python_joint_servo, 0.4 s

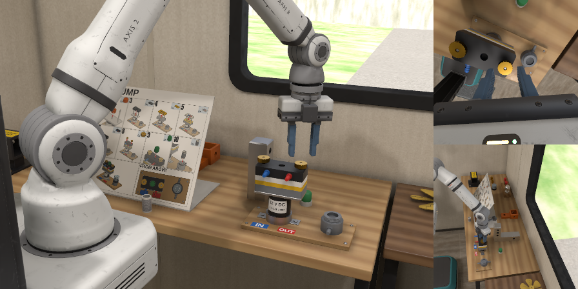R joints 31 29 103 0 48 119, 513 -271 194, -1 0 -100, 51 -86 0, 37. Torso joints 597. Base. Camera -508 -542 566, 85 40 -33, 43 -90 1
arm.servo_j([0.537, 0.511, 1.796, -0.008, 0.840, 2.080])
arm.gripper.move(0.037)
torso.move(0.597)
base.move(0.000, 0.000, 0.000)

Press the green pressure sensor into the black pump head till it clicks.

arm.servo_j([0.490, 0.649, 1.602, 0.003, 0.894, 1.982])
arm.gripper.move(0.044)
